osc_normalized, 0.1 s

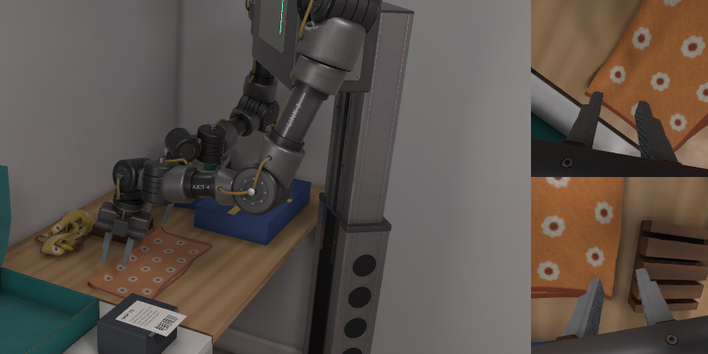R 364 -167 826, 30 -5 -95, 92 -25 30, 36. L 476 47 826, 21 -1 -98, -94 26 -21, 36. Base. Camera 517 1399 1560, -25 -90 -36, -97 24 7

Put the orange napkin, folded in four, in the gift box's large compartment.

[0.030, 0.046, 0.009, -0.043, 0.071, 0.132, 0.35, -0.084, -0.011, 0.009, -0.031, 0.021, 0.146, 0.35, 0.000, 0.000, 0.000]
